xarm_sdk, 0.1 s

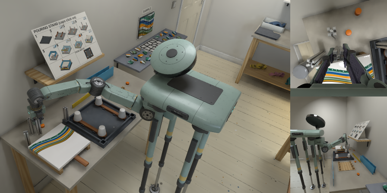R 731 459 960, 25 -6 -97, -25 -97 0, 23. Base. Camera -294 1096 2085, 36 -70 -62, -84 -53 11
arm.set_servo_cartesian([730.9, 458.5, 959.9, -180.0, -14.9, -14.4])
arm.set_gripper_position(166)
base.move(0.0, 0.0, 0.0)

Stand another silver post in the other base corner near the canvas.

arm.set_servo_cartesian([711.0, 437.4, 997.3, -180.0, -15.7, -12.6])
arm.set_gripper_position(103)
base.move(0.0, -0.1, 0.0)
